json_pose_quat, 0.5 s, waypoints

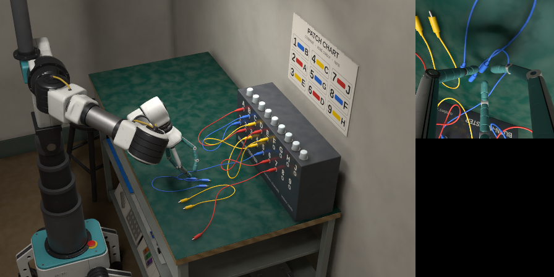R 470 -244 35, 36 -20 -91, 35 93 -7, 28, tips 0 -20 199, 18 10 199, -18 10 200. Base. Camera -80 -1931 1489, 28 76 -59, 94 -35 0
{"arm": {"position": [0.470, -0.244, 0.035], "rotation": [0.197, 0.168, 0.963, -0.070], "gripper": 0.028, "thumb": [0.000, -0.020, 0.199], "index": [0.018, 0.010, 0.199], "middle": [-0.018, 0.010, 0.200]}, "base": [0.000, 0.000, 0.000]}

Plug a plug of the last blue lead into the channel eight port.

{"arm": {"position": [0.470, -0.248, 0.008], "rotation": [0.195, 0.168, 0.964, -0.070]}}
